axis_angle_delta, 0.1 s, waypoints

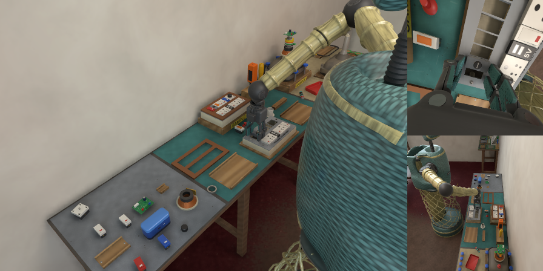R 631 -162 63, 1 -1 -100, -97 -25 -1, 52. Camera -212 623 933, 68 -40 -61, -55 -84 -6

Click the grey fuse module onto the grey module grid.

position: -0.1 -0.1 -0.1; rotation: 0.78 0.54 -0.31 0.2; gripper: 5.5
